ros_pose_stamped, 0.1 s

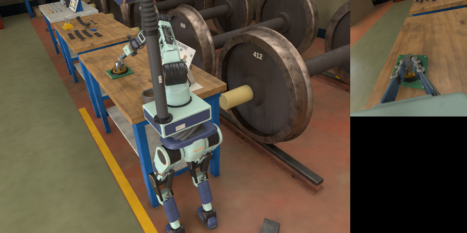R 860 0 981, 77 29 -57, 35 -94 0, 23. Base. Camera -1102 557 1730, 76 -36 -55, -48 -87 -9
pose: {position: {x: 0.8603, y: -0.0004, z: 0.9806}, orientation: {x: -0.873, y: -0.155, z: -0.455, w: 0.083}}
gripper: {position: 0.0229}
base: {forward: 0.0000, left: 0.0000, turn_left: 0.000}

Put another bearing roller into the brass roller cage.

pose: {position: {x: 0.8612, y: -0.0016, z: 0.9786}, orientation: {x: -0.872, y: -0.155, z: -0.456, w: 0.083}}
gripper: {position: 0.0004}
base: {forward: 0.0000, left: 0.0001, turn_left: 0.000}
